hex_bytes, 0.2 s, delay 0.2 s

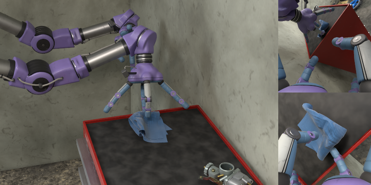R 30 855 1458, 5 88 -47, -9 47 88, 51, tips 0 -35 179, 146 0 157, 0 36 179, -146 0 157. L -27 776 1774, 7 28 -96, -100 7 -5, 60, tips 0 40 179, 146 0 157, 0 -40 179, -146 0 158. Camera 905, 0 47 88, 100 0 0

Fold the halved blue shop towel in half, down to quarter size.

7F47F67F6800800800BE38008008008008008008008008008008008008008007FF800800800B0E800800800800800800800800800800800800
